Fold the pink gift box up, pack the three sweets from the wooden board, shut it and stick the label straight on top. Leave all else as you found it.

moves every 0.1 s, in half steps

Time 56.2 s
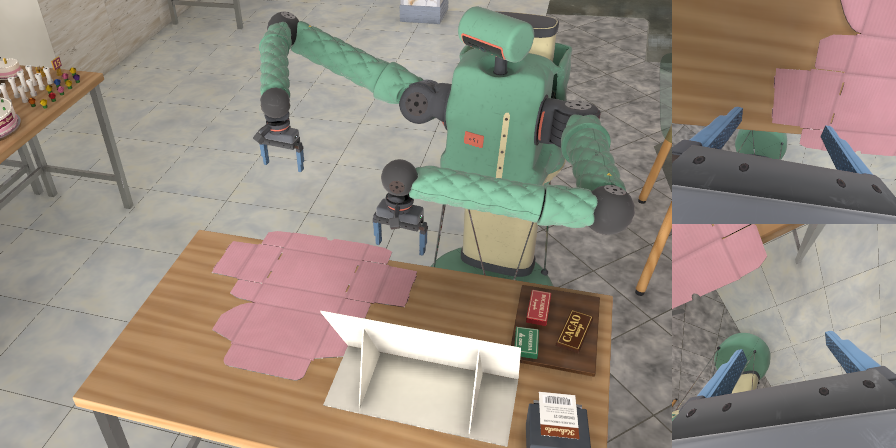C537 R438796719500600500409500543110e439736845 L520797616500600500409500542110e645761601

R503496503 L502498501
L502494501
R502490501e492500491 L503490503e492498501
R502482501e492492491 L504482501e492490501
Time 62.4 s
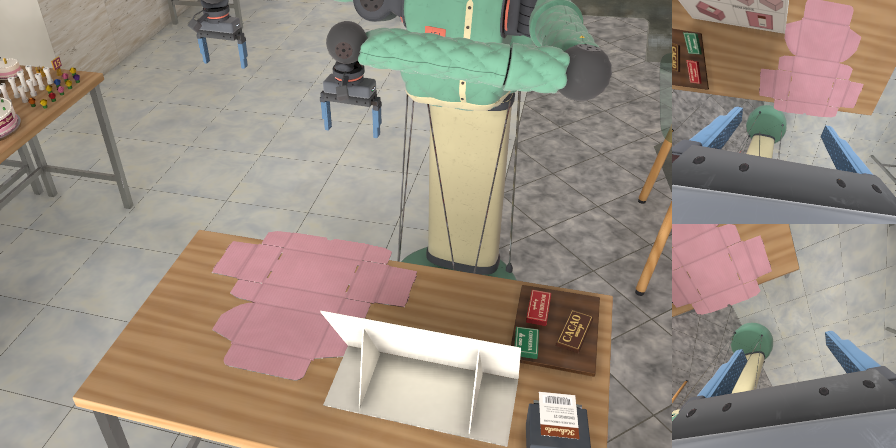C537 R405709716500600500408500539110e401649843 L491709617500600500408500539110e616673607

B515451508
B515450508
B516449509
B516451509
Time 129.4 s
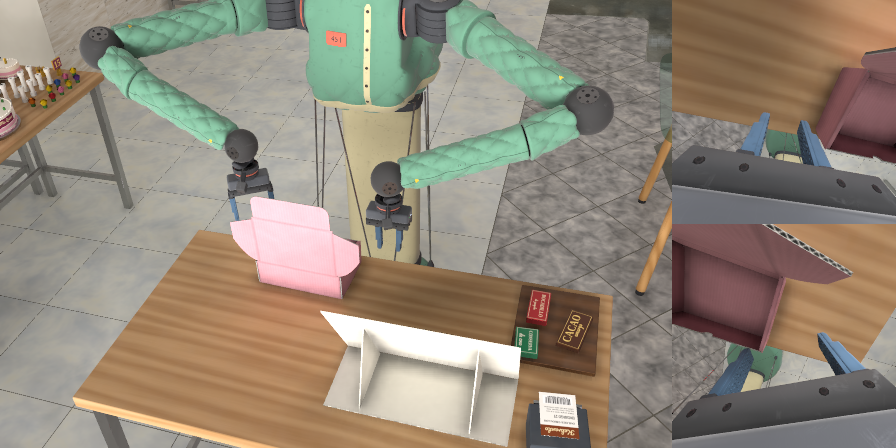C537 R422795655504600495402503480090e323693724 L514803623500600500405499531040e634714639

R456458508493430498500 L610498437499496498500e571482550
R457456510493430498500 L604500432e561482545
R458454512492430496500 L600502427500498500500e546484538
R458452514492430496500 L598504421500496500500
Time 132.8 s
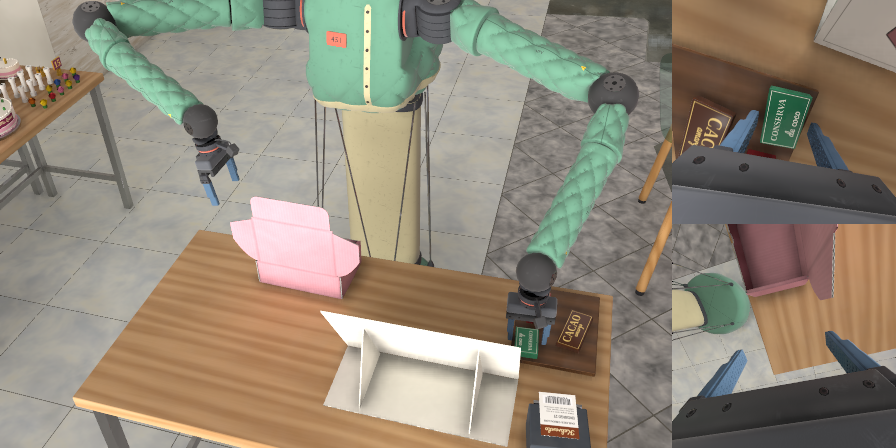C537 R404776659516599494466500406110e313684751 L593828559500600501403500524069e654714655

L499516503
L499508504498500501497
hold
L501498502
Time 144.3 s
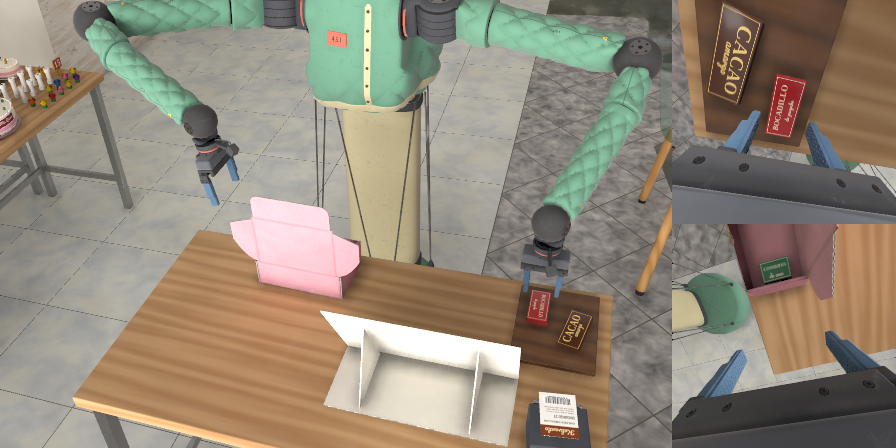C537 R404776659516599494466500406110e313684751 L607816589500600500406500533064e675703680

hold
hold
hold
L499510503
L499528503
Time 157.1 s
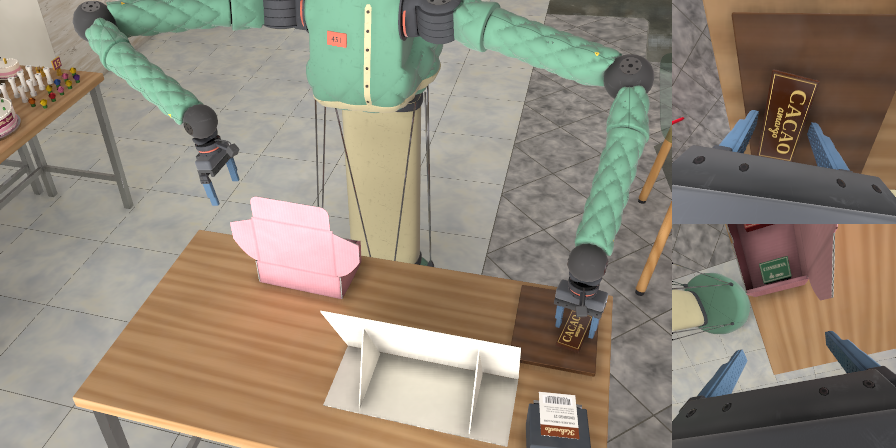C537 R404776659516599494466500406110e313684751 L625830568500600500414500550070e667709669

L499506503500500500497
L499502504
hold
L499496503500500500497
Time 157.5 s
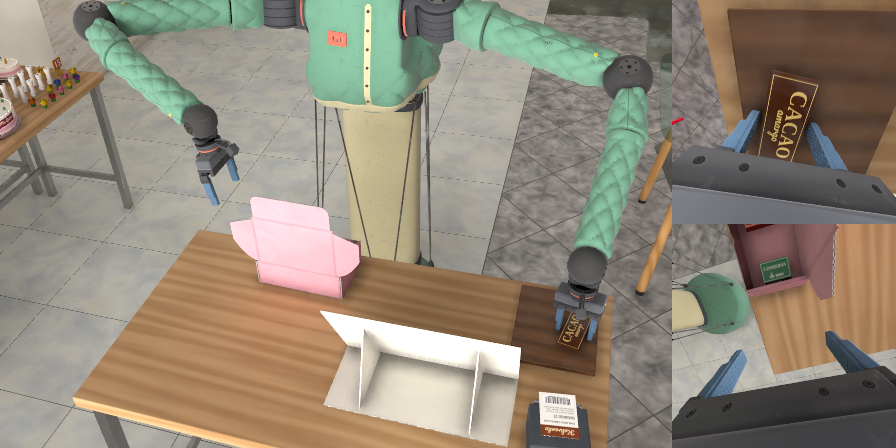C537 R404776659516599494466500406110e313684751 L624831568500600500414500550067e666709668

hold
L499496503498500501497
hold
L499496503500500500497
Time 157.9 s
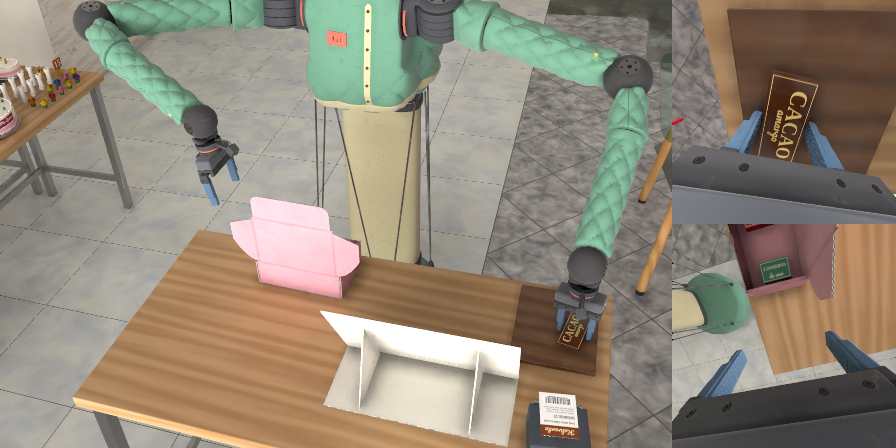C537 R404776659516599494466500406110e313684751 L624831568500600500414500550061e666709668

hold
L499496503500500500497
hold
L501496502500500500497
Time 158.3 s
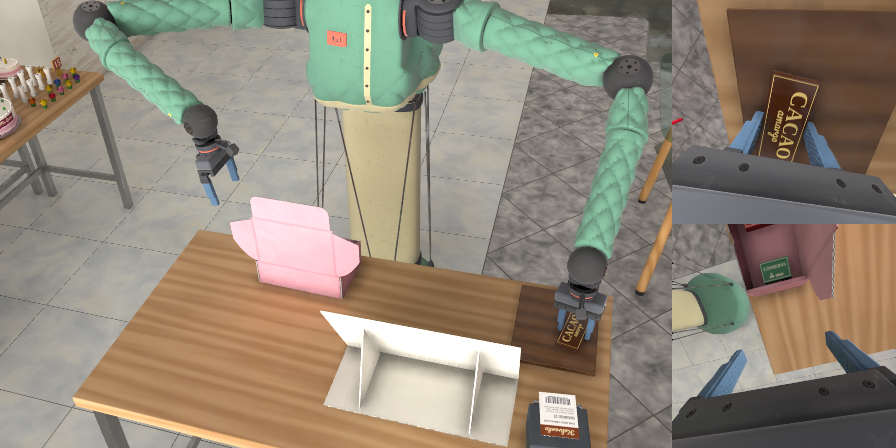C537 R404776659516599494466500406110e313684751 L624831568500600500414500550056e666709668

hold
hold
L499492503
L499476503
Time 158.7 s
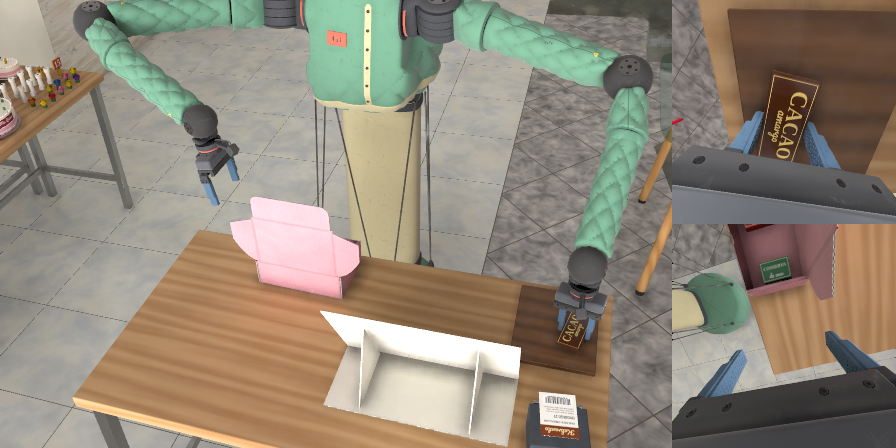C537 R404776659516599494466500406110e313684751 L624831568500600500414500550056e666709668

L497456503
L482434510
L463422521500498500500
L432436537
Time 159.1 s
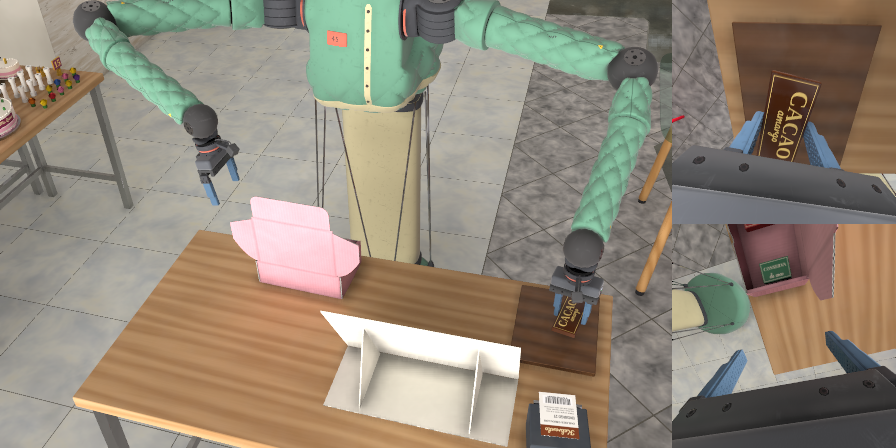C537 R404776659516599494466500406110e313684751 L619818570500600500413500550056e669706672

L403462551500496500500
L392480554500496500500e488500483
L385484559500496500500e484498476
L385482559500496500500e481502473
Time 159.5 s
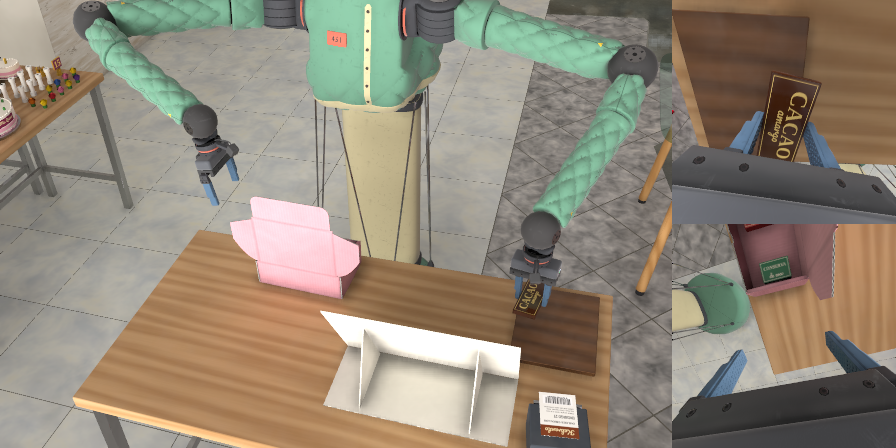C537 R404777659516599494466500406110e313684751 L596814582500600500412500547056e669704671

L389482560500496500500e478510471
L391482559500496500500e474508466
L388484562501496502500e468512460
L388482558501496502500e462510454
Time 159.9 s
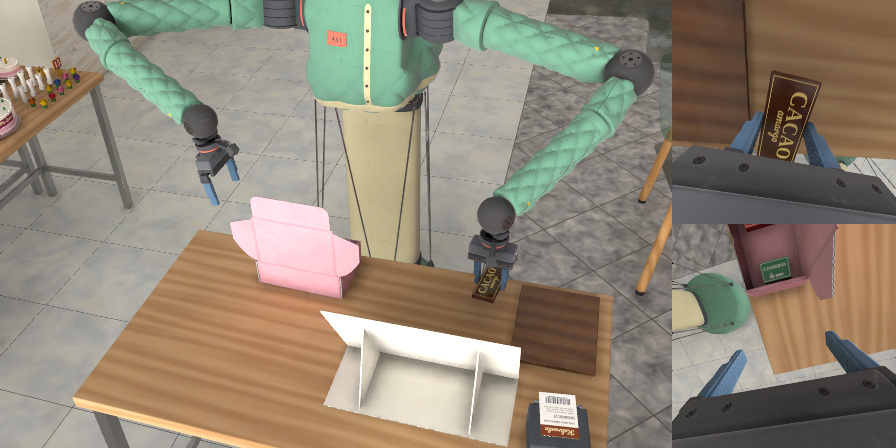C537 R404776659516599494466500406110e313684751 L573811594500600499410500544056e666705667

L386482558502496499500
L386482558500496500500
L389484560501496502500
L391484559500496500500e443512441
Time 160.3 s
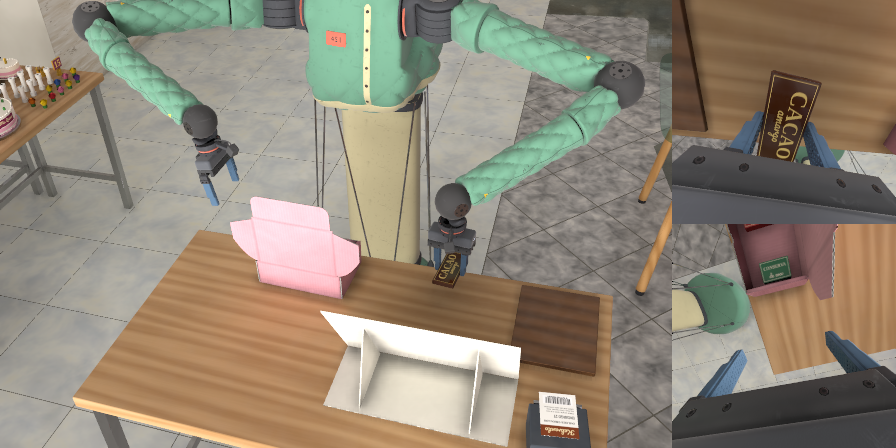C537 R404777659516599494466500406110e313684750 L549808606500600500409500541056e658708658

L387482560500496500500
L388482556500496500500
L389486553
L382488551501498502500e408522431
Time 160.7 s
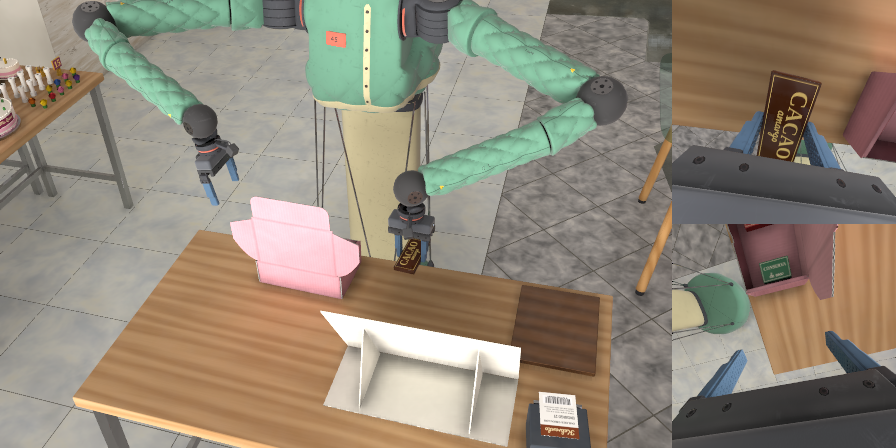C537 R404776659516599494466500406110e313684751 L525806618500600500408500539056e644712646

L381490547501496502500e402520431
L383492542e399524436
L381496541500498500500e389528437
L380496537500496500500e382530442
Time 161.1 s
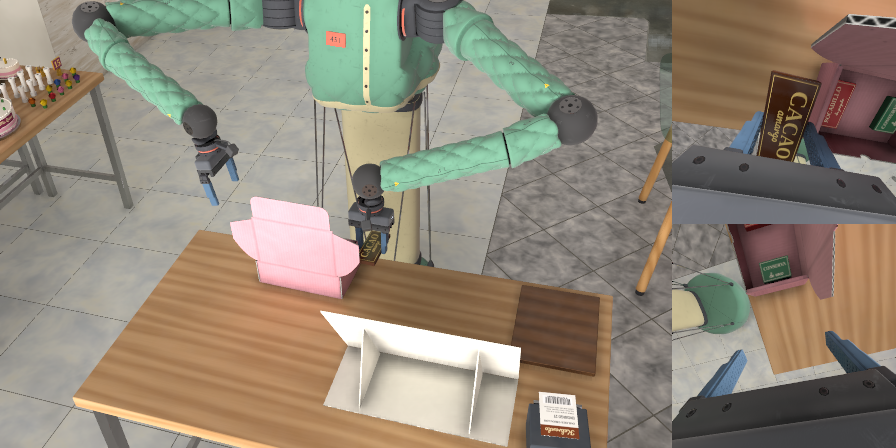C537 R404777659516599494466500406110e313684751 L499805626500600500407500537056e624716632

L378496538e379528447
L378498540e375526453
L380498539501498502500e376526461
L388504537e379530470
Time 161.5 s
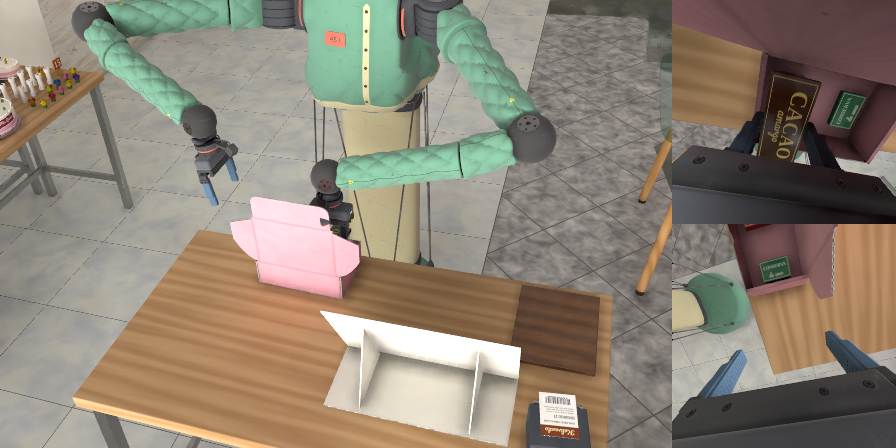C537 R404777659516599494466500406110e313684751 L476805633500600500406500535056e599721622

L398512535500498500500e386534478
L425514529e413526486
L456510519
L482504508
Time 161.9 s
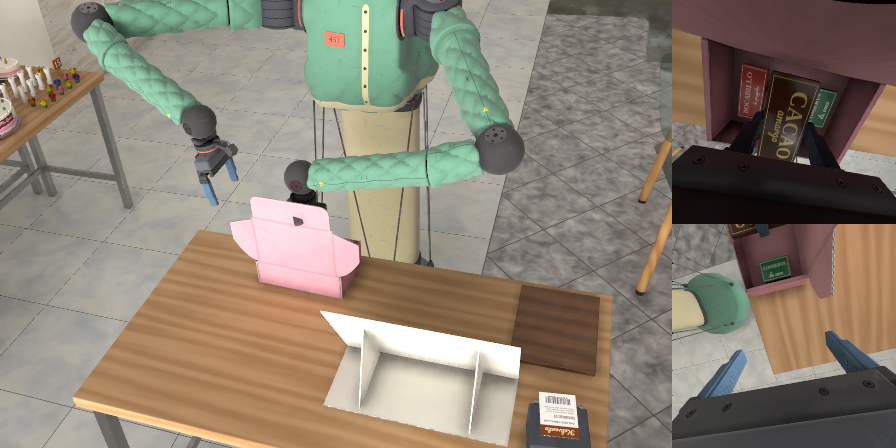C537 R404777659516599494466500406110e313684750 L459808639501600500406501534056e581726619

L497498503
hold
hold
hold
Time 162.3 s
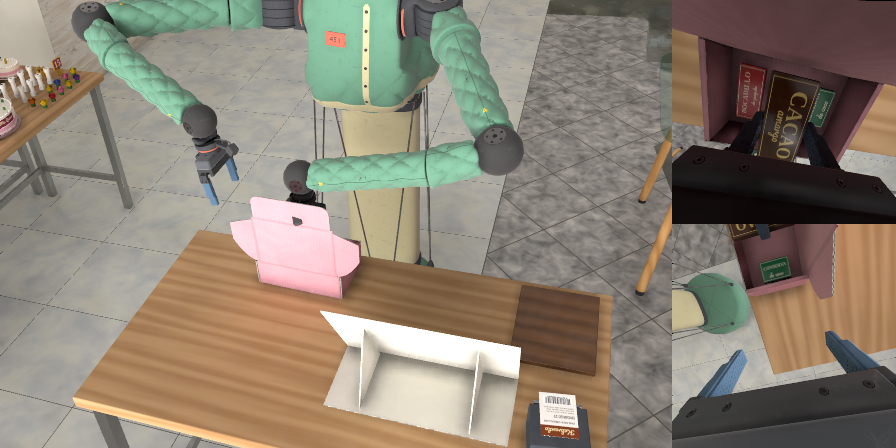C537 R404776659516599494466500406110e313684750 L458808639500600500406500535056e580726619

hold
hold
L504498501
L506498500
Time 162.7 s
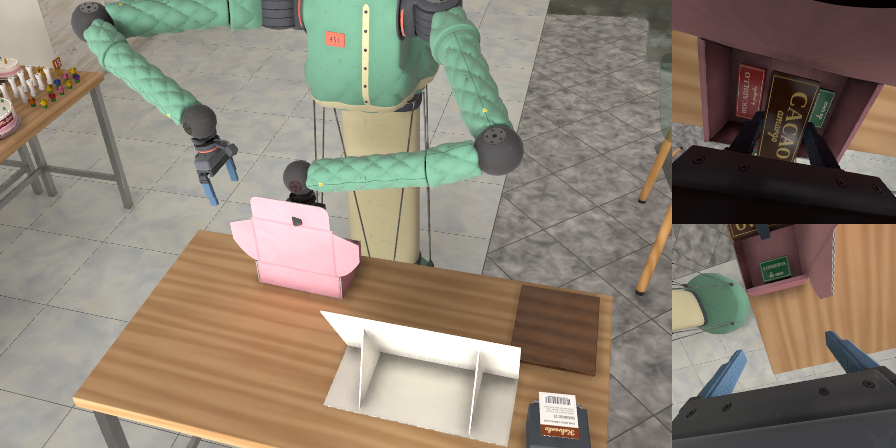C537 R404777659516599494466500406110e313684751 L458809639500600500406500535056e580726619

hold
hold
hold
L501524502
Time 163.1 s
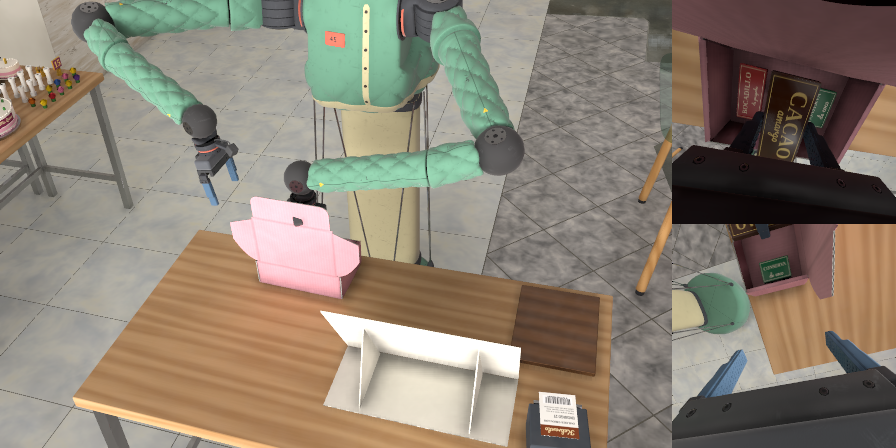C537 R404776659516599494466500406110e313684751 L459809639500600500406500535056e580726619

L500552500
L502582499e487546511
L504594499e483548512
L504582501e485544511
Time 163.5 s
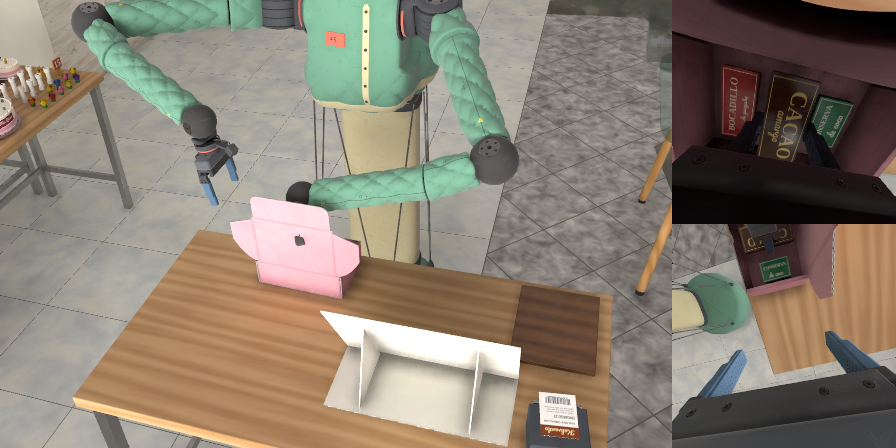C537 R404777659516599494466500406110e313684750 L459827638501600501406500535056e578734621

L503558503e484534509
L503532501
L501516502498500501505
hold
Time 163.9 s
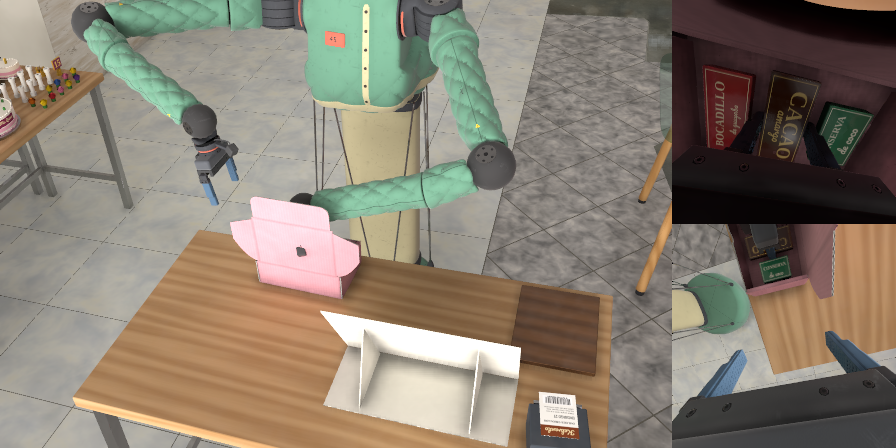C537 R404776659516599494466500406110e313684751 L459834638500600500406500535059e577739623

hold
hold
L503494501
L503472501
L503444501
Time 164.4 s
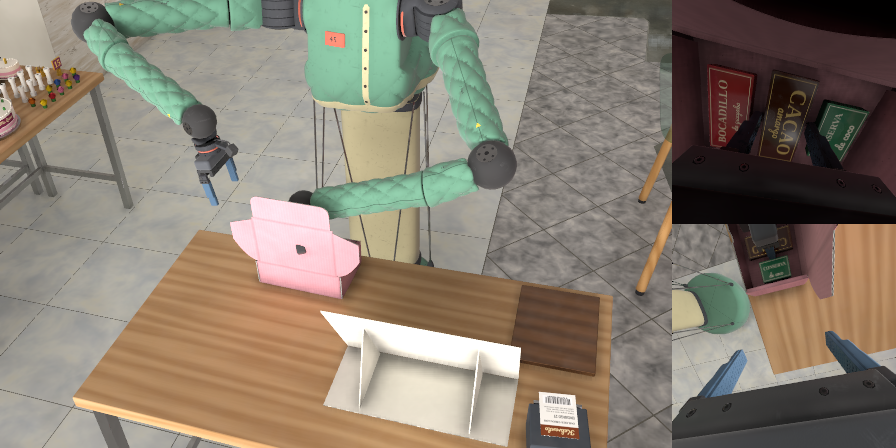C537 R404777659516599494466500406110e313684750 L459832638500600500406500535061e578738622

L503412501e504460488
L505392503500500500497e508448485
L513380500500506500500e516438484
L526386502502516499500e528440489
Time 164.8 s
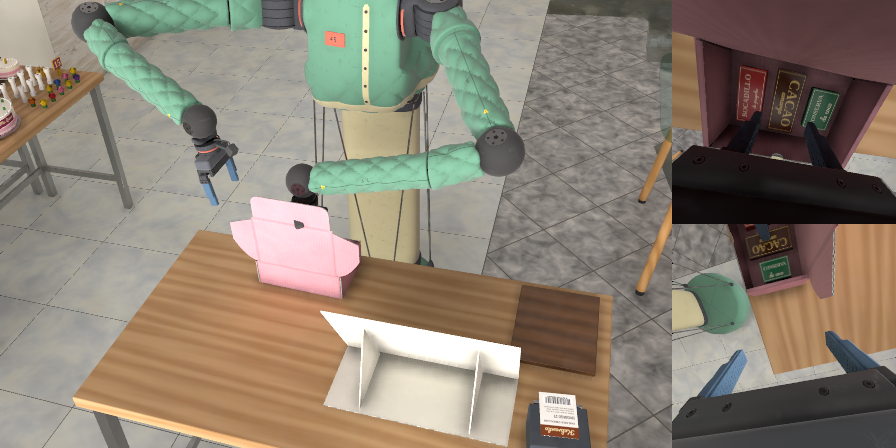C537 R404777659516599494466500406110e313684751 L460808638500600499407500537058e581727620

L548390499500532500500e551434494
R505496496500500500460 L570402494501546502497e566430502
R511496475499500498460 L578414481497558505500
R519494448498500494460e515498449 L574422463496564508497
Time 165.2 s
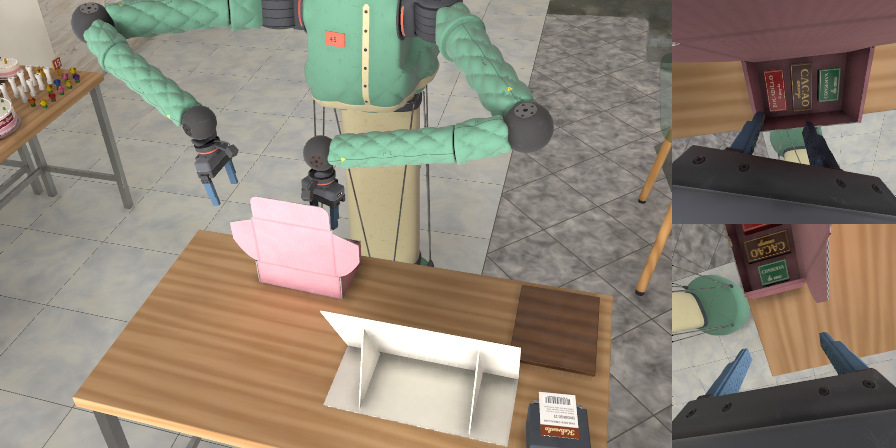C537 R404776657517598494466500406095e313684749 L472790637498600499422499563055e596712620

R527494415498500492460e525498422 L567432447496568512500
R532492397495500491466e532504412 L559440435494568515497
R529494415495500491500e526508431 L554448432493566517500
R517494448 L550448433493566517497
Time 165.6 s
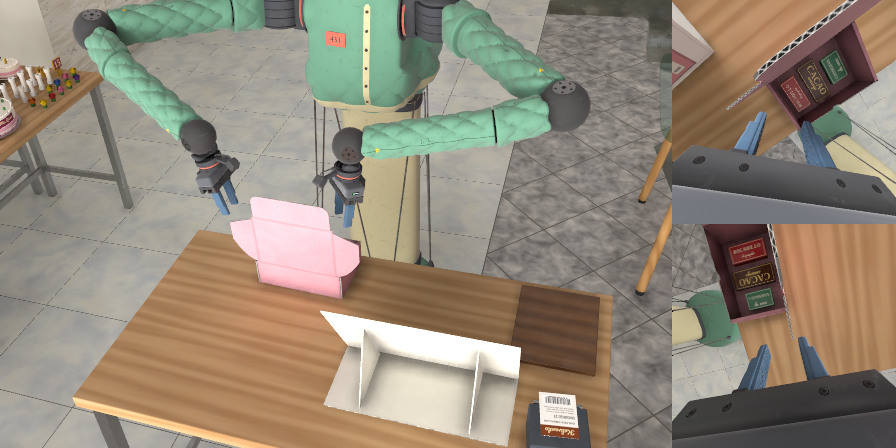C537 R410776637523597492466500406040e318684735 L485776621485599499467496594046e616703627

R508494479499502496500 L546450436492566515500
L543458439492566515497
R501496502 L525486448494566513500
L508514455496562508497
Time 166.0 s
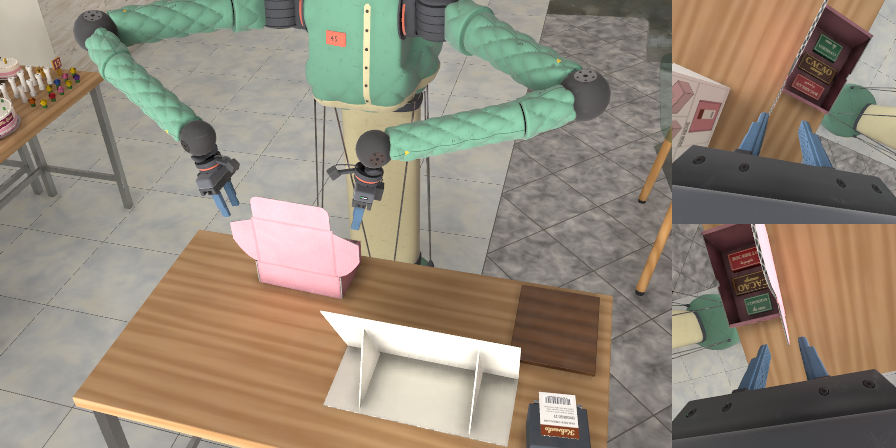C537 R411775635524597491465500406040e319684732 L493771609475597504516500599040e629700633

R498500501 L496528470499548504500
L492524484501530502500e477512487
L494512496498514501500
hold
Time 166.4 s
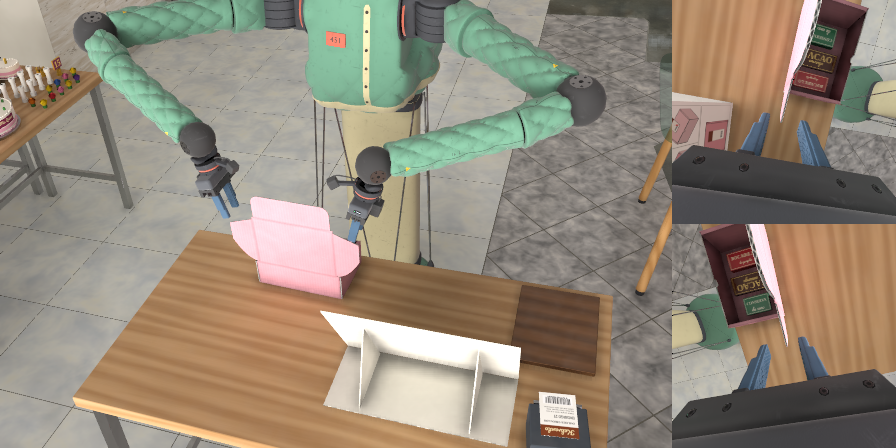C537 R411776635525597491465501406040e319684732 L492775605475596509534500594040e627702632

L500496506
hold
hold
hold
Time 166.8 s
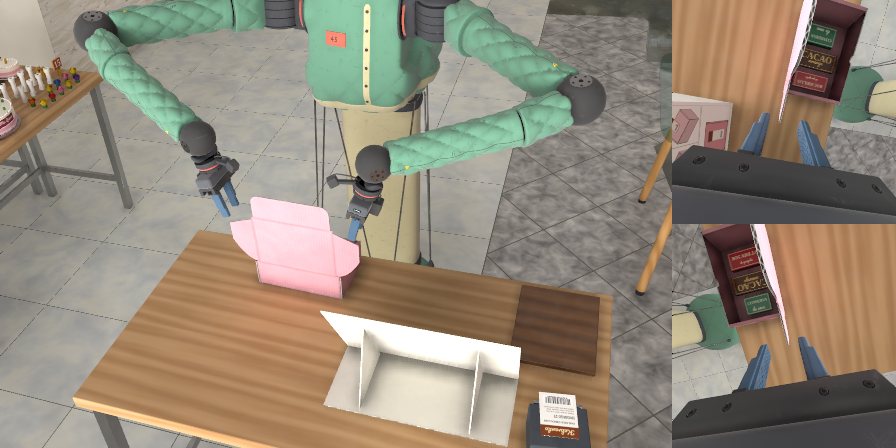C537 R411775635524597491465500406040e319684733 L492775606475597509534500594040e627702632

hold
hold
R503496501
L499496504
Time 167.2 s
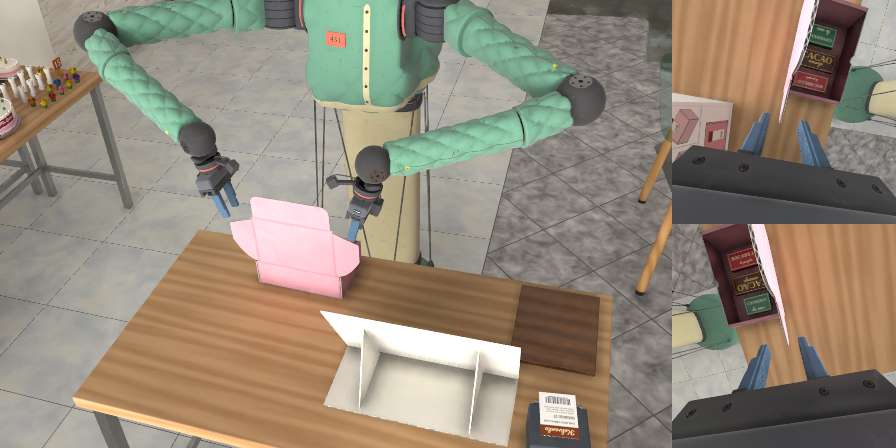C537 R411775635524597491465500406040e319684732 L492775606475597509534500594040e627702632

hold
hold
hold
R504512501498500501490 L497512503500500500490
R508526499 L493526504
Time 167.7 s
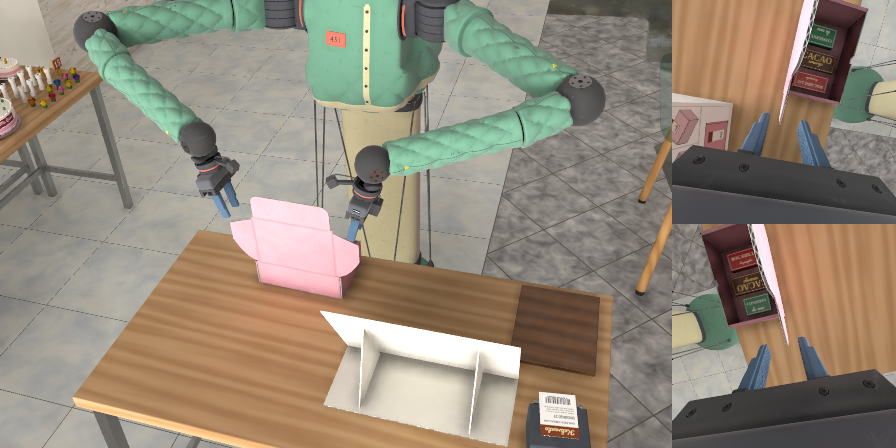C537 R411776635524597491465500406038e319685732 L491776606475597509534500594040e626703632

R512542498 L491542505
R514548498e517520463 L489548506
R512540498e515516468 L490542508
R508524499500500500470e510516478 L493524504500500500470
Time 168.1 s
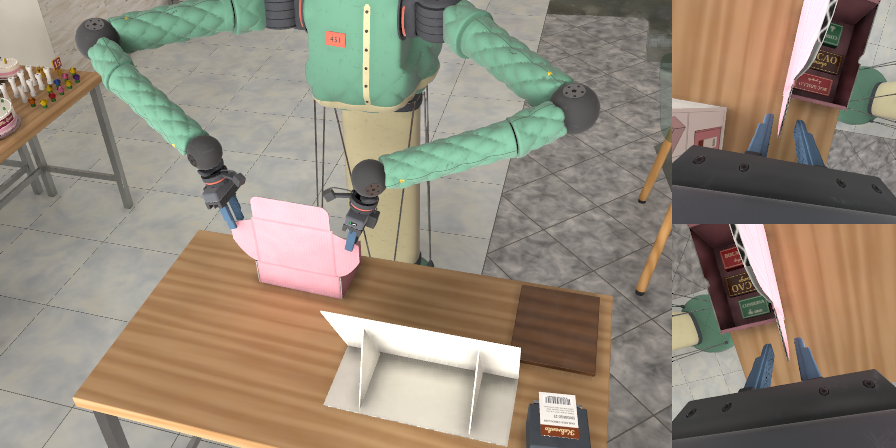C537 R414786634524597491465500406030e321688728 L489786607475597509534500594030e623707631

R505510503 L497508503
L501502504
hold
hold
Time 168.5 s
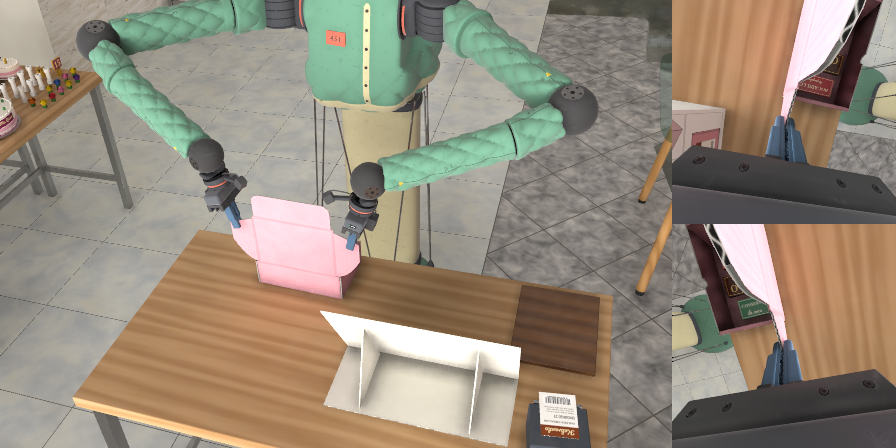C537 R414787634524597491465500406002e321689727 L488787607475597509534500594002e623708631

R502498506500510500500 L502500506500490500500
R505498509500524500500 L502500512500476500500
R509498516500540500500 L504500518500460500500
R513498521500552500500 L504500524500448500500
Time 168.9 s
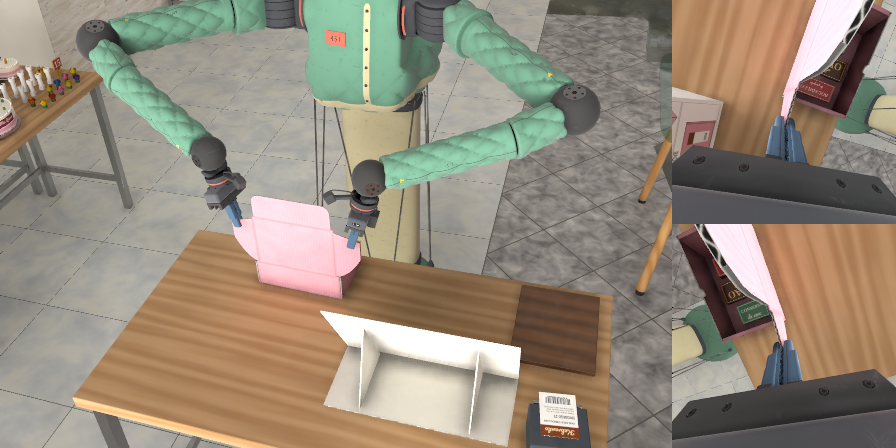C537 R415787635523597488455500411002e321689729 L489787608475597506523500597002e625708632

R518500522500562500500e504502492 L500500527500438500500e500506500
R521500520500570500500 L497500530500430500500e492506496
R525500519498570501500 L494500532500430500500
R528500520498572501500 L492500534498428501500
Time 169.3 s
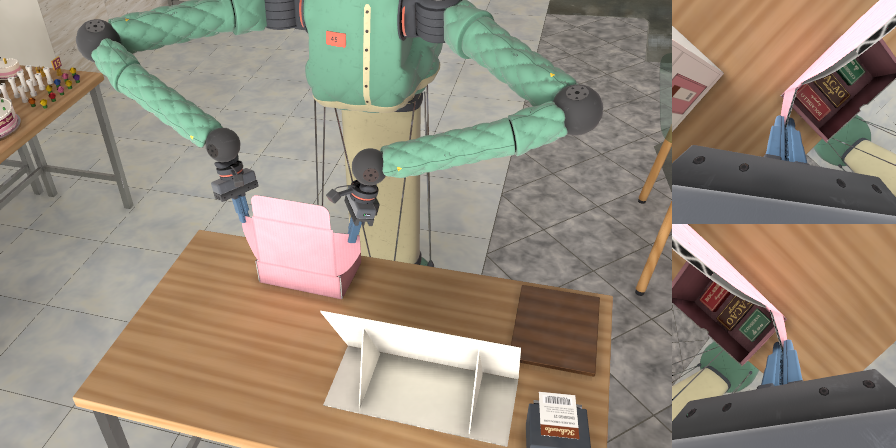C537 R419787640514596477416499446002e321690729 L489787614475596491470501596002e626710632

R529502518494570502500 L488502533497430503500
R533502517492570501500 L486502534493428504500
R534504514491572499500e525532454 L483504533494428506500e459532484
R533504512489570499500e529534448 L481504532494430508500e455536483
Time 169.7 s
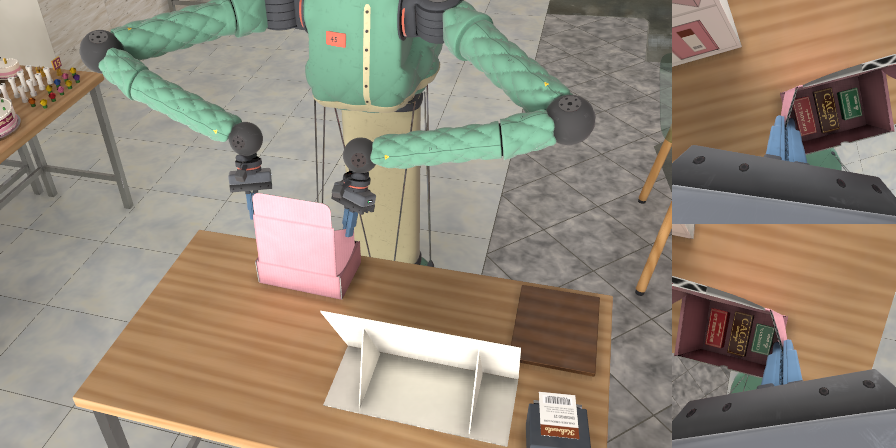C537 R425788643499595468400498496002e323696723 L486788620480595475427503568002e621715631

R532506508487564500500e530538450 L482506529492436509500e455542485
R531508511485558499500e529542455 L483508526489442512500e456544489
R526512515479542501500 L490512528483458514500
R521516525470524506500 L498516532475474514500
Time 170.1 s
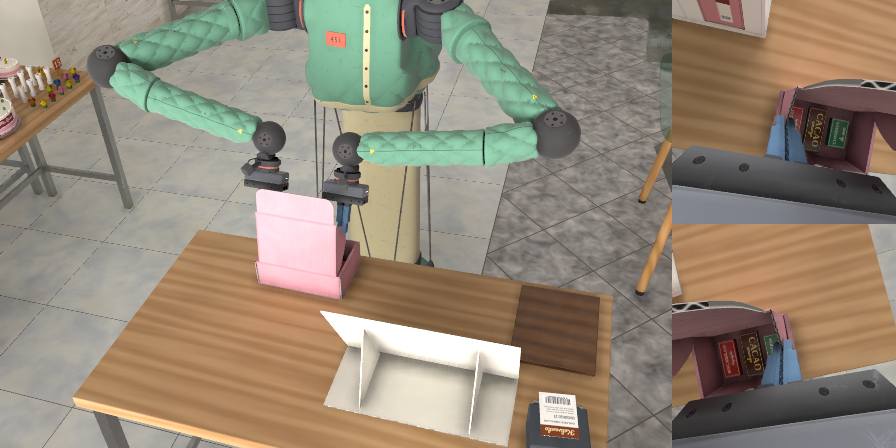C537 R431790645484590460407500537002e329703715 L483790626486590459405500533002e614724629

R516524530464508512500 L507524535465490516500
R514532535459500516500e516560491 L512530536459500516500
R512538536456498519500e519564487 L514536535455504517500
R511542534454498519500e527574485 L513542534453502517500
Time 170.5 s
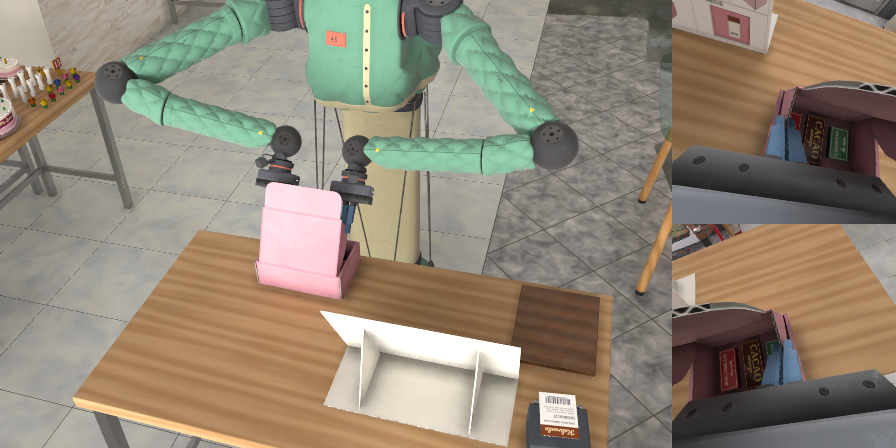C537 R433796651475573436408502539002e332716713 L485796632478573435405498530002e616735633

R512546530453500517500e530582484 L510546530453500517500e499568528
R510548524451500518500 L509548529451500518500e494568527
R507546521455500517500e530600507 L507546523455500517500e490564527
R506542517459500516500e519610534 L504542520459500516500e488556523
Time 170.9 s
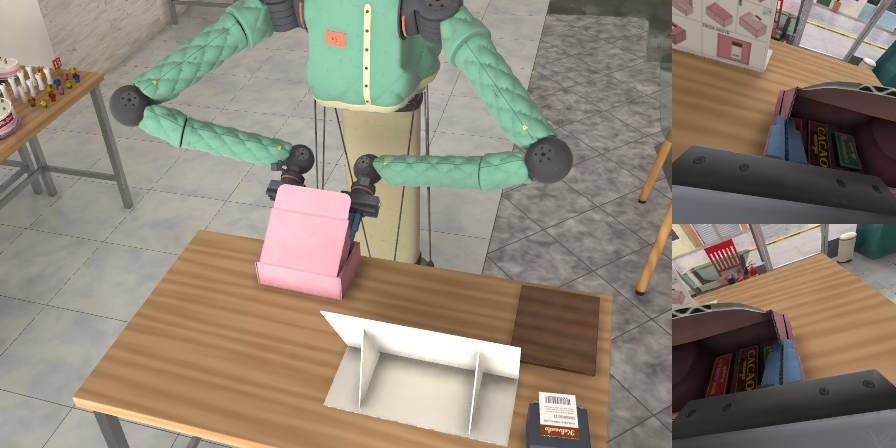C537 R435806656468543415407504537002e338734712 L487806637471543414405496531002e615749639

R504530511470500512500e514586535 L502530514470500512500e488540514
R502520508479500507516e512554523 L501520510480500509500
R501510504e508526510 L500510506489502504500
R501502502496502501500
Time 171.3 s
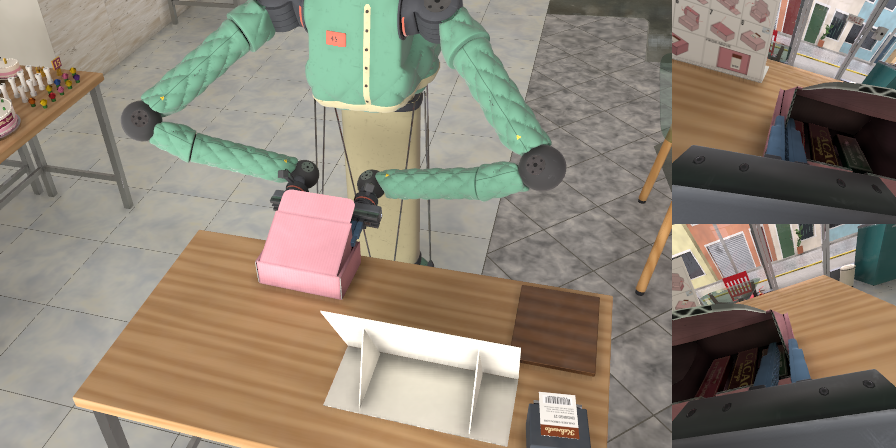C537 R436811658466526410407505536018e340748717 L487811639468526409405496532002e613755642

R501498502
R502496506 L501498502
R508490525504498499500e490520533
R514486544505498496500e483544564
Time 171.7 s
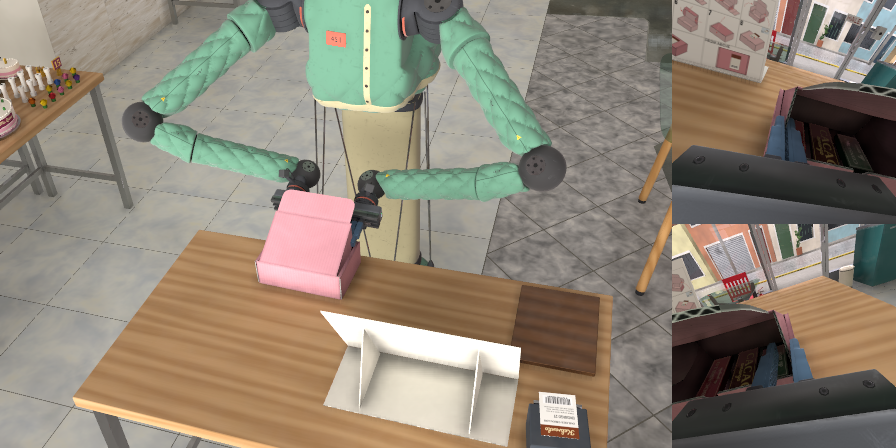C537 R436811658465526410407505537018e340750720 L487811639468526409405496532002e613755642

R510488537503498495503e485548570
Re492542559
Re495538556
Re498536551
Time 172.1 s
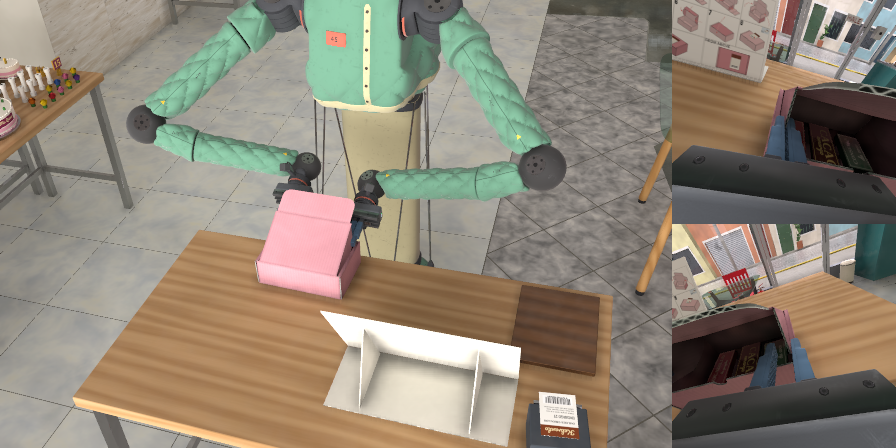C537 R438810664467529410407506536021e337760734 L487811639468526409405496532002e613755642

Re501534548
Re502536550
Re504536551
Re507534548
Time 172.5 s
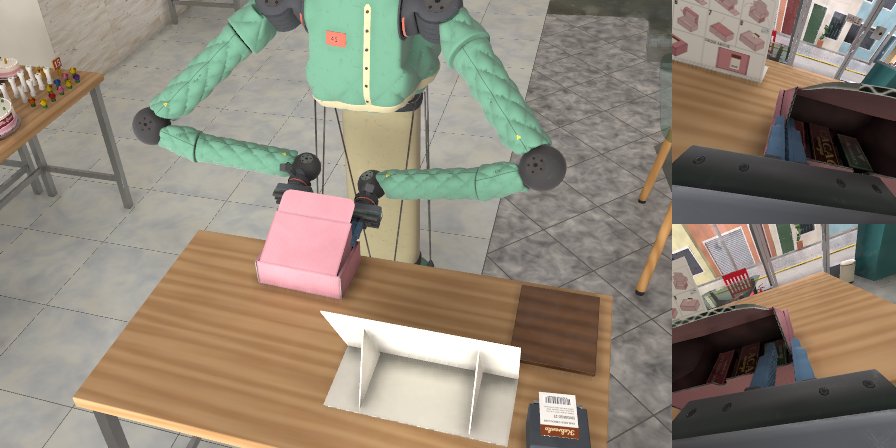C537 R438810664467529410407506536021e338767745 L487811639468526409405496532002e613756642

Re507534548
Re509534547
Re511534547
Re513532546
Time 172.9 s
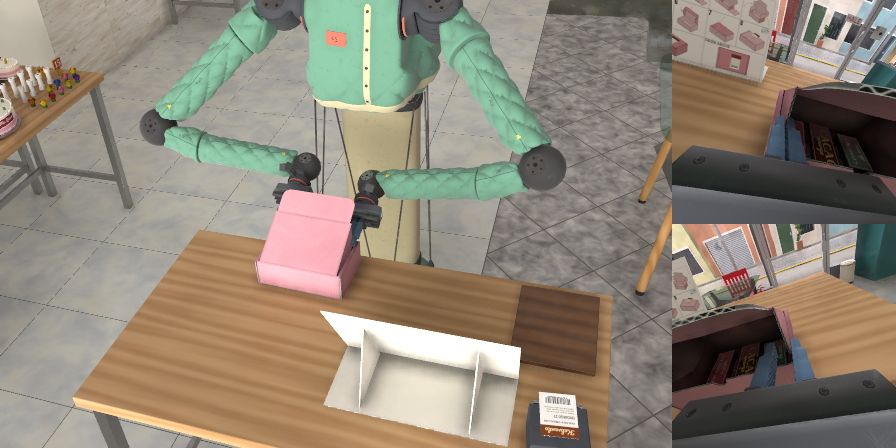C537 R438810664467529410407506536021e340775755 L487811639468526409405496532002e613756642

Re516534548
Re517534547
Re519534546
Re521532544
